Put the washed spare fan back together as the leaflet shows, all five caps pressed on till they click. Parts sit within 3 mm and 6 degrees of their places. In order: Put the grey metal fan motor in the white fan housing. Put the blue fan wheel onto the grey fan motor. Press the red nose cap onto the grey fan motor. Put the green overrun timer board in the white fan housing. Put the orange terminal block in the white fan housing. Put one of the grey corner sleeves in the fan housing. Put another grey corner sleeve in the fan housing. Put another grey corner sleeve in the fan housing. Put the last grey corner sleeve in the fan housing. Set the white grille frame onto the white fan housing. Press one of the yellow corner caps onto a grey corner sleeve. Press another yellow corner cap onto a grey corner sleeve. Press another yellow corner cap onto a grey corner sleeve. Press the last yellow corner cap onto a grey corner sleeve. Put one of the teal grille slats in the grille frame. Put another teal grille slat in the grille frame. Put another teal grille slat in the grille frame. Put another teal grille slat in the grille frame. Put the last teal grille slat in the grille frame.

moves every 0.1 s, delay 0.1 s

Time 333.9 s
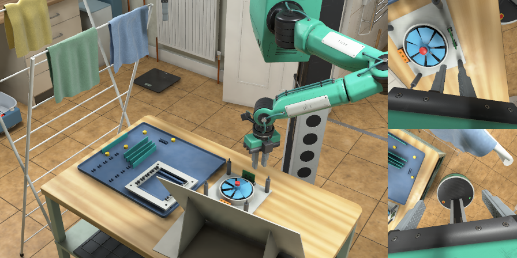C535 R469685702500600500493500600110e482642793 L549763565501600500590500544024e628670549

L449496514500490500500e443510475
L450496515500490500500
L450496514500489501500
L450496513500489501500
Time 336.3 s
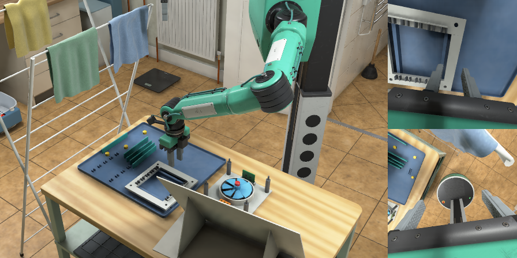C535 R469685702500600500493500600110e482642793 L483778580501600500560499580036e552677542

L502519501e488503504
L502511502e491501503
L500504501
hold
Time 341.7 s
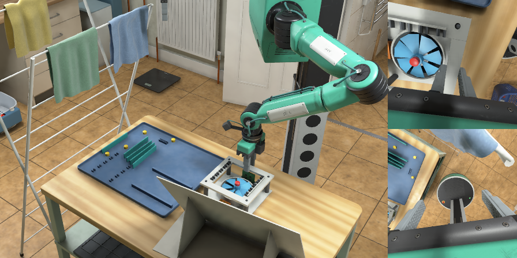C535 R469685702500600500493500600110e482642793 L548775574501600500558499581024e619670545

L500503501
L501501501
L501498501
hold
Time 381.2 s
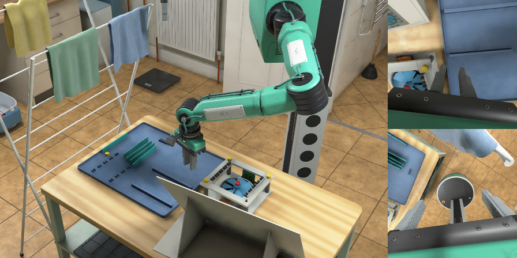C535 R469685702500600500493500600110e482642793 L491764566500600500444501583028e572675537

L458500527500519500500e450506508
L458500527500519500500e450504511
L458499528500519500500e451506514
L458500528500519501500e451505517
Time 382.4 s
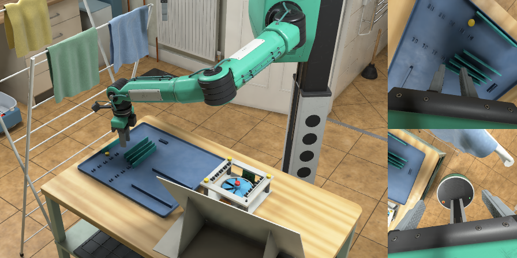C535 R469685702500600500493500600110e482642793 L432767601501600500528500596028e513684565

L459503526499519500500e461506544
L465509523499517501500
L479523515500510501500
L492531506
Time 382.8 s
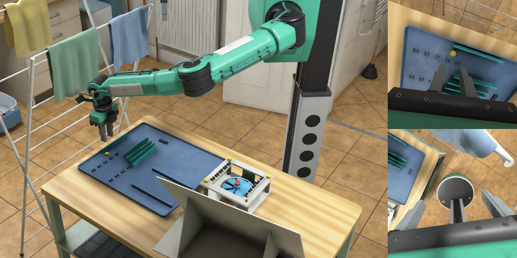C535 R469685703500600500493500600110e482642793 L417772610501600500550499587028e500688581

L499527500
L501517499
L502507499
L502501501
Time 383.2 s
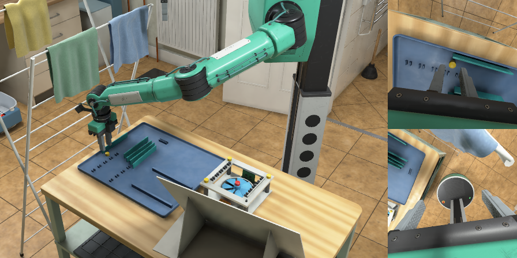C535 R469685702500600500493500600110e482642793 L416781610501600500550500587028e499693584

hold
hold
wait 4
L502498500
hold
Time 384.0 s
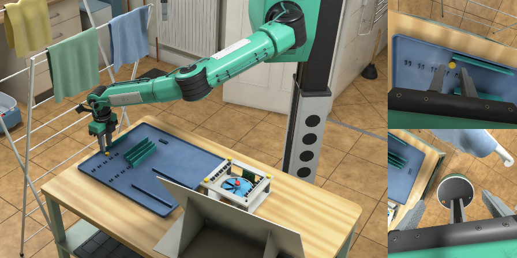C535 R469685702500600500493500600110e482642793 L416781610501600500550500587028e499693584

hold
L502505500
L502511500
L502513501
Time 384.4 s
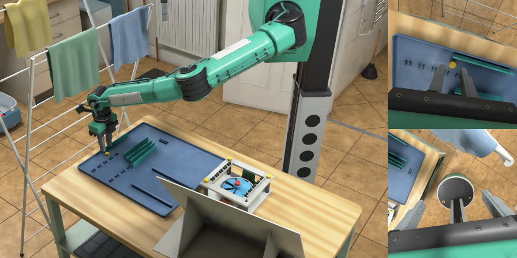C535 R469685702500600500493500600110e482642793 L417783610501600500550500587028e500695584

L501512501
L501511501e497506509
L501508501e497504508
hold
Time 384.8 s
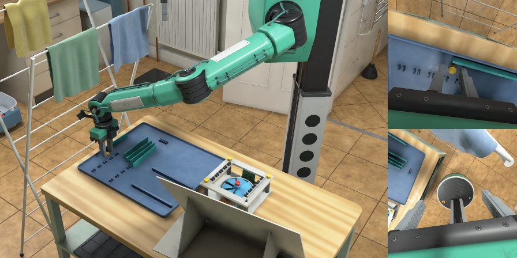C535 R469685702500600500493500600110e482642793 L417789610501600500550500587028e499697586

hold
L501499500500500501480
L501499500
hold
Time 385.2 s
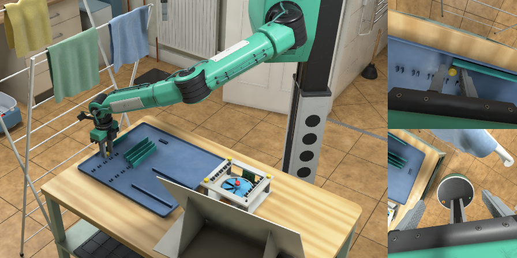C535 R469685702500600500493500600110e482642793 L417789610500600500550500587015e499697586

hold
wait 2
L501490501
L502481501
L502469500
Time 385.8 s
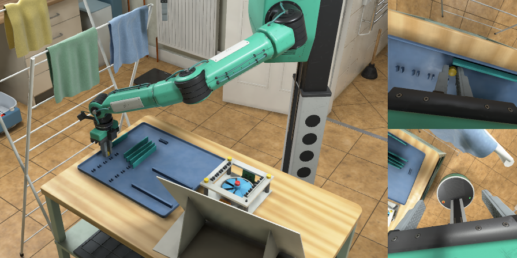C535 R469685702500600500493500600110e482642793 L416787610500600500550500587015e500695584

L504461499
L511459494500501499500e506479484
L522466488500503499500e515480475
L534479480500505500500e524486467
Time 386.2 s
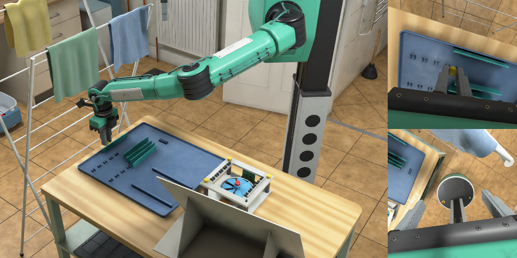C535 R469685702500600500493500600110e482642793 L420771608500600500551500586015e504686575

L543492474500507500500e532491463
L546498472500507499500e533493466
L546499472500507499500
L546499472500508499500
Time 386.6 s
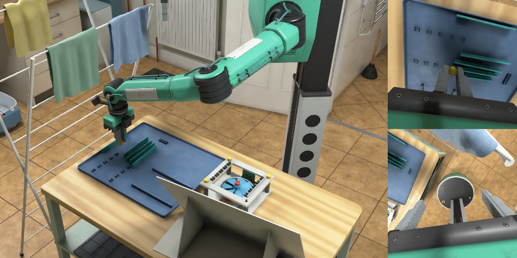C535 R469685702500600500493500600110e482642793 L438767597500600499559501581015e520682558

L546499472500508499500
L546498472500507499500
L546498473500507500500
L546498473500507500500e542491480
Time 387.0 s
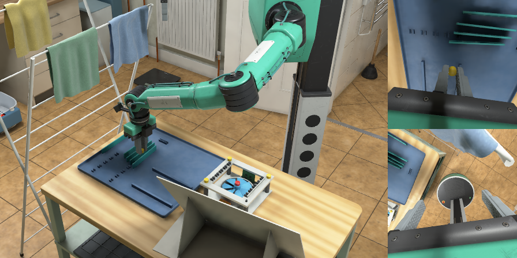C535 R469685702500600500493500600110e482642793 L458767584500600500568500573015e540680546

L546498473500507499500
L545498473500507499500
L545498473500507500500
L545498473500507500500
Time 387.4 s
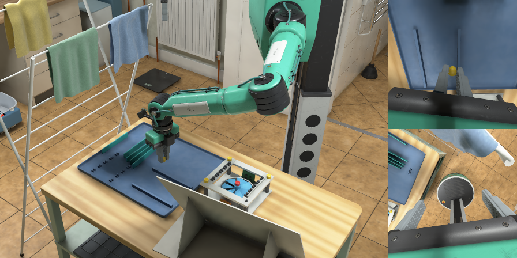C535 R469685702500600500493500600110e482642793 L478767572500600500576500566015e561676539

L545498473500507500500
L545498473500507499500
L545498472500507499500
L545498473500508500500
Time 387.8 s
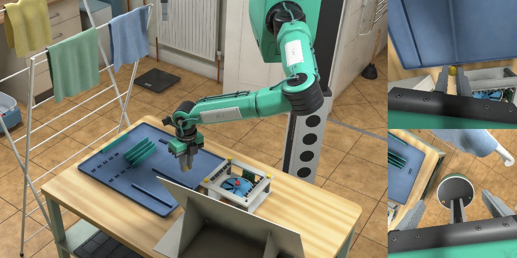C535 R469685702500600500493500600110e482642793 L498766559501600500582500557015e582673537

L545498473500508500500
L546498473499507500500e544492504
L545497472499507500500e543494507
L545497473500507500500
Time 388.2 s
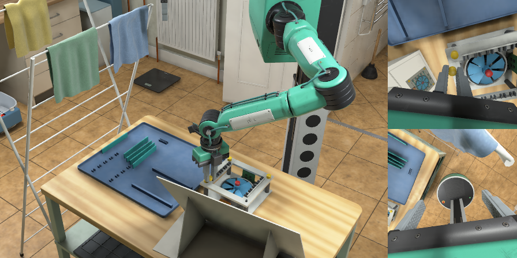C535 R469685702500600500493500600110e482642793 L518766547500600499588500547015e603669539

L545498473500507499500
L543499474500506499500
L537500477500506500500
L526505485500504500500e515497506
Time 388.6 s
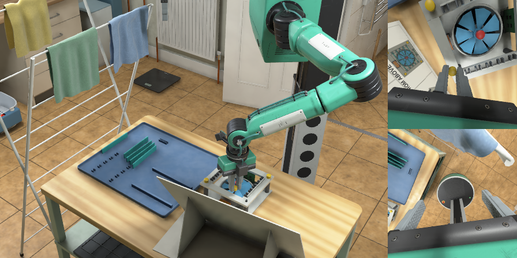C535 R469685702500600500493500600110e482642793 L537765535501600500593499537015e619665545

L513510493e503502501
L504507498499501500500e498502499
L501502500
hold
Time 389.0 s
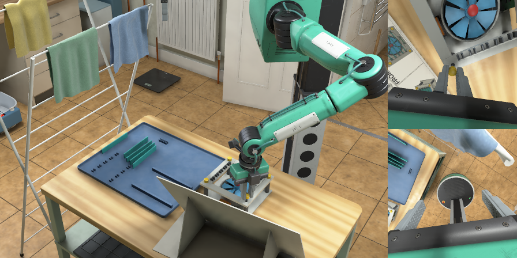C535 R469685702500600500493500600110e482642793 L542769531501600499594500534015e620665545

hold
hold
hold
hold
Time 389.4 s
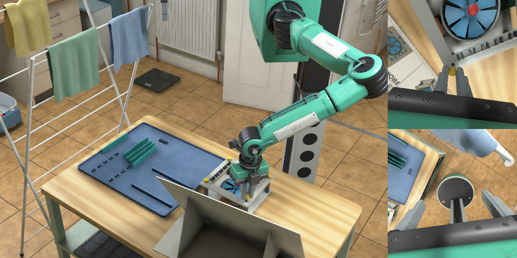C535 R469685702500600500493500600110e482642793 L542769531501600499594500534015e620665545

L500499502
hold
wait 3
L502499502
L502501502500500499500
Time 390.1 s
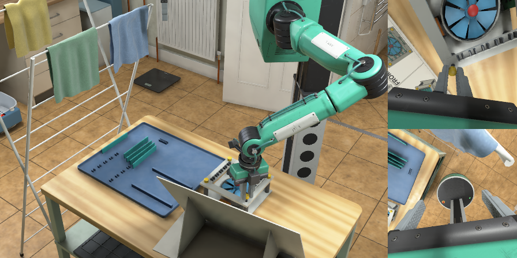C535 R469685702500600500493500600110e482642793 L542769532501600499594500534015e620665545

L502503502
L501504501
L501504501
L501503501
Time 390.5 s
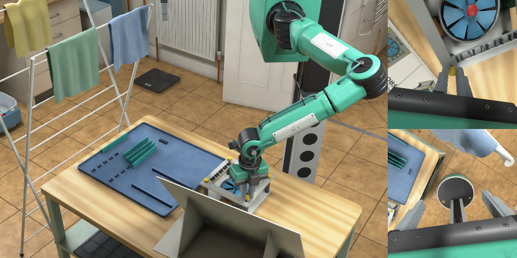C535 R469685702500600500493500600110e482642793 L543771532502600500594499534015e619665544

L501503500
L501503501
hold
L501499501
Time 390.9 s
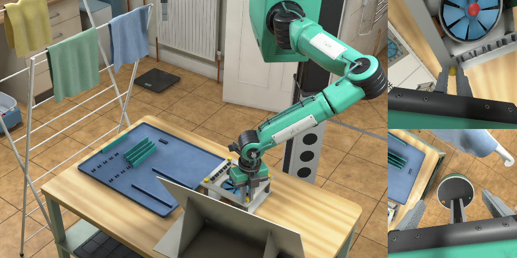C535 R469685702500600500493500600110e482642793 L543772532501600499594499534015e618665544

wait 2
L501500501
L501502501
L501503501
L501505501
L501506501
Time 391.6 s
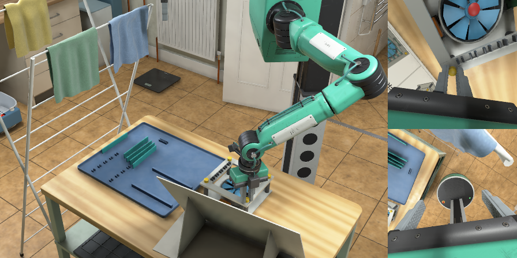C535 R469685702500600500493500600110e482642793 L543773532501600499594499534015e617665544

L501499500
L501499501
hold
hold
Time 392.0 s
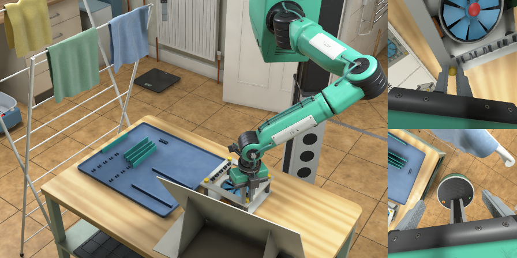C535 R469685702500600500493500600110e482642793 L543773532501600500594499534015e617665544

hold
hold
L501499502500500500510
L501499502500500500509
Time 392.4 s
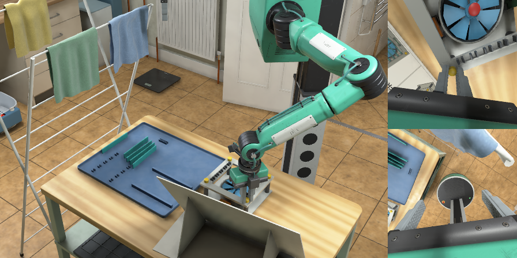C535 R469685702500600500493500600110e482642793 L542773532501600499594499534025e617665544

L501498501
L501491501
L500483501
L492479508500502500500
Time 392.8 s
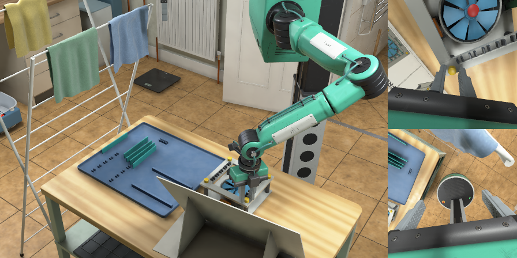C535 R469685702500600500493500600110e482642793 L542769532501600499594499534024e619664545

L481479516500506500500
L469487524500509500500
L462496530500511500487
L458500533500513501500
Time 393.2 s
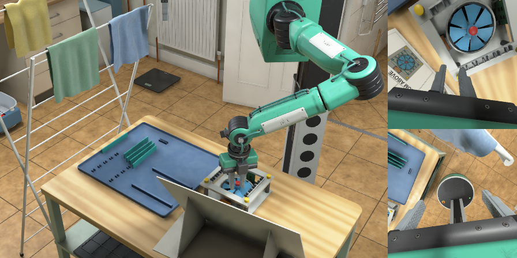C535 R469685702500600500493500600110e482642793 L529764541501600499598499522019e611666542

L459501533500513501500
L459500534500512500500
L459500534500512500500
L459500533500513500500
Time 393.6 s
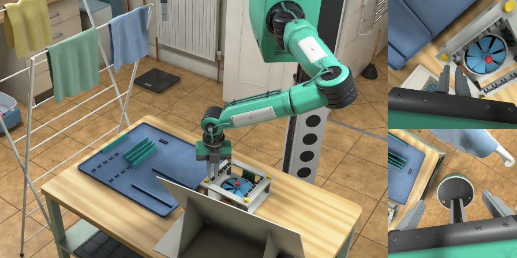C535 R469685702500600500493500600110e482642793 L510765556501600499600499503011e592671538

L459500533500513500500
L458500533501512501500
L458500533500512501500e449508503
L459500533500512500500
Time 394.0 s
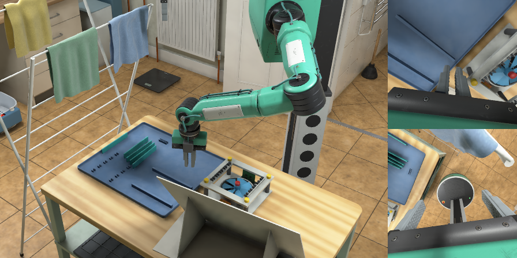C535 R469685702500600500493500600110e482642793 L491766570501600500599499483011e570675538

L459500533500512500500
L460501533500513501500
L459500533500513501500
L459500533500512500500
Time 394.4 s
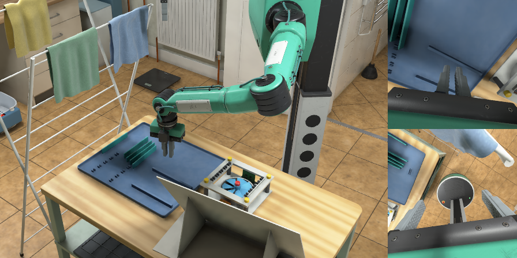C535 R469685702500600500493500600110e482642793 L472766584501600500594499465011e548679543

L459500533500512500500e450504522
L459502532500513501500
L461505531500512501500
L474518522500508500500
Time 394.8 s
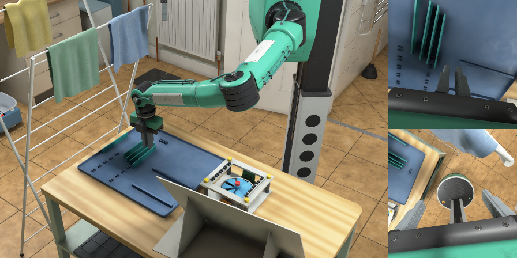C535 R469685702500600500493500600110e482642793 L454768598501600500585499448011e528681553

L488530511500504501500
L497530504
L501521501
L501510501
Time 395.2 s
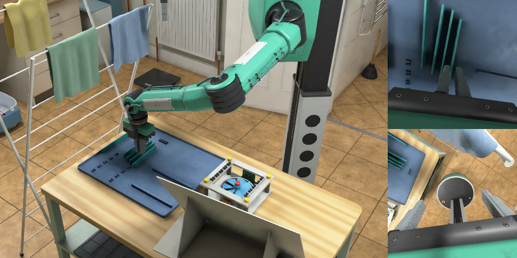C535 R469685702500600500493500600110e482642793 L450780600501600500583499445011e523687558

L501503501
hold
hold
hold
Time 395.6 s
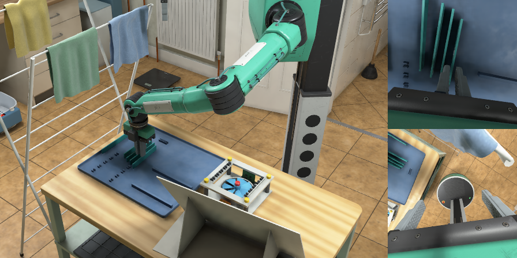C535 R469685702500600500493500600110e482642793 L450781601501600500583499445011e523688558

hold
L503502504
L505506507
L504509506
L502509502e494503505
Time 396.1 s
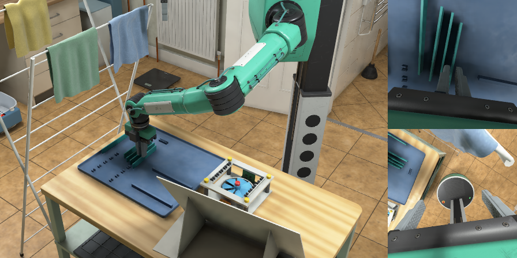C535 R469685702500600500493500600110e482642793 L451784602500600500583499445011e522689558

L501508501500499500500
L501506501
L501504501
hold
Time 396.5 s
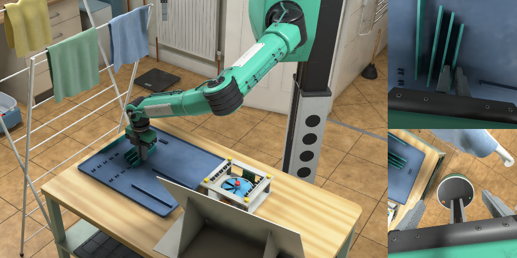C535 R469685702500600500493500600110e482642793 L451787602501600500584499445011e522690559

hold
L501498501500500500489
hold
hold
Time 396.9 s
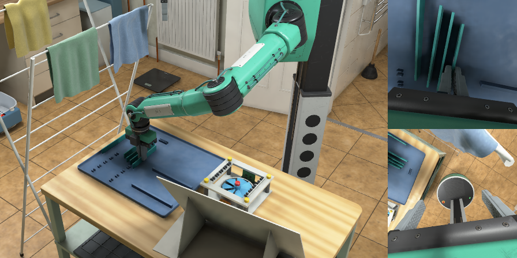C535 R469685702500600500493500600110e482642793 L451787602501600500584499445003e522690559

hold
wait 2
L501491501
L501482501
L501470501
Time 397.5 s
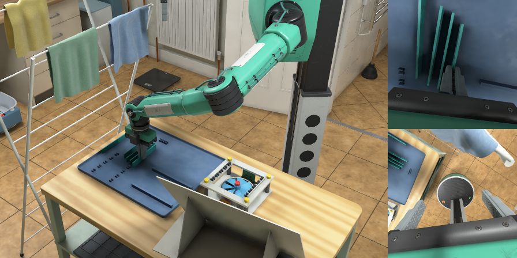C535 R469685702500600500493500600110e482642793 L451784602501600500584500445003e522689558

L503461500
L511459494499495500500
L520464488499490500500e520482484
L531478480500484500500e528485481
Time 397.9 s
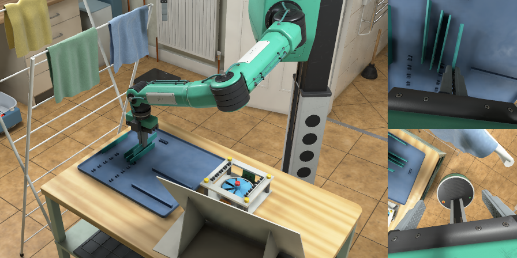C535 R469685702500600500493500600110e482642793 L455767599500600499588500452003e529681552

L540491474501479499500e537493479
L543497471500477499500e543498479
L544498470500477500500e543496482
L543498471500477500500
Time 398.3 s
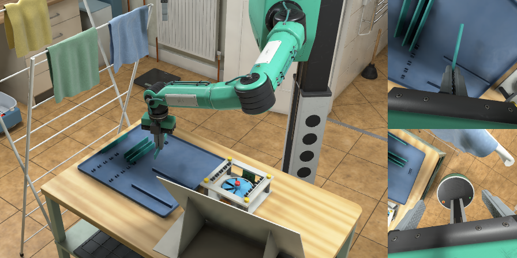C535 R469685702500600500493500600110e482642793 L473765587500600499599500484003e549678543

L543497472500477500500
L543497472500477500500
L543498471500477500500
L543498471500477499500
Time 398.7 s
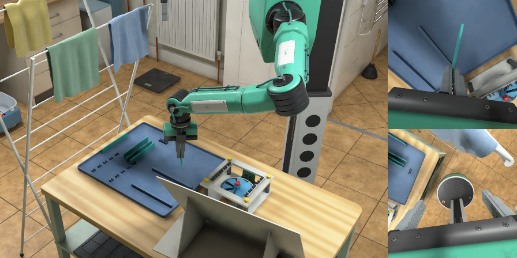C535 R469685702500600500493500600110e482642793 L492765574500600499598500520003e571675538

L543497471500477499500
L543497471500477500500
L543497472500477500500
L543497472500477500500
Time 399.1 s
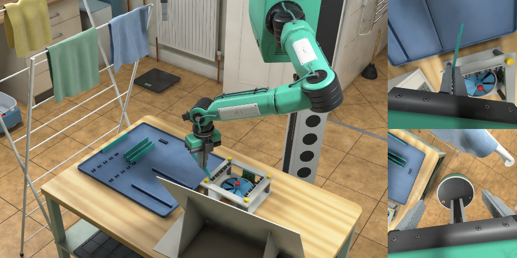C535 R469685702500600500493500600110e482642793 L511764560500600500585500553003e593670538

L543498472500477500500e545491507
L541498472500478499500e541493509
L536499476500481499500
L525505484500487500500
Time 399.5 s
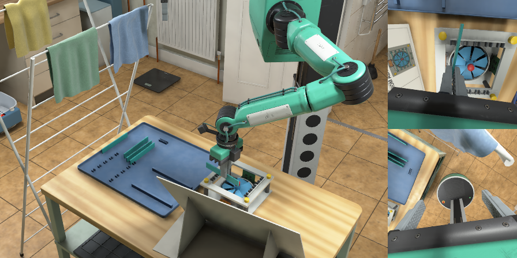C535 R469685702500600500493500600110e482642793 L529763548501600500563500578003e611666542

L512510493499494500500
L504507498
hold
L501499501500500500500
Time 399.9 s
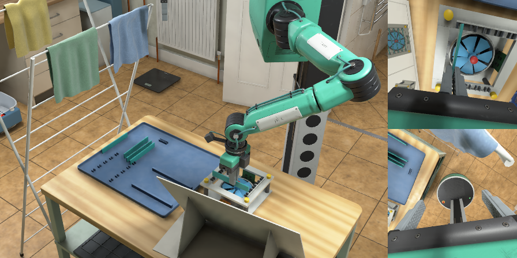C535 R469685702500600500493500600110e482642793 L532766546501600499559500581003e613666542

hold
hold
hold
L500502501
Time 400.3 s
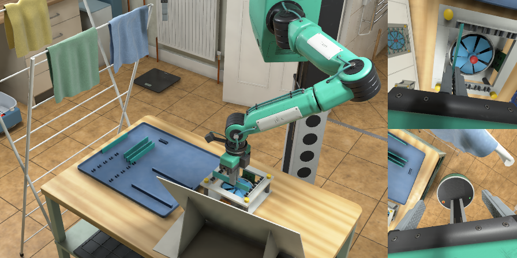C535 R469685702500600500493500600110e482642793 L532766546501600499558500581003e613666542

L500505501501500501500
hold
L501500501500500500500
hold
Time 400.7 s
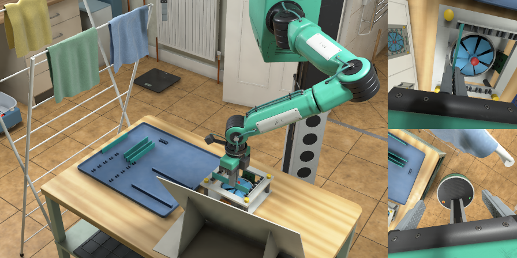C535 R469685702500600500493500600110e482642793 L532768546500600500558500581003e612666542

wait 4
L501500501
L501502501
L501503501
L501504501
